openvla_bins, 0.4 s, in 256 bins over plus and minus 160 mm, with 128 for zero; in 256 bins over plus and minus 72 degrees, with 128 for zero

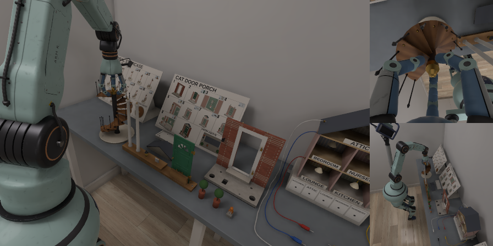R -318 -140 911, -10 84 53, 23 53 -81, 30, tips 0 -22 146, 21 4 145, -19 17 146. Base. Camera 1418, 10 -85 -52

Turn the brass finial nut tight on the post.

129 117 121 128 128 128 59 128 128 128 126 131 129 129 125 129 128 128 128
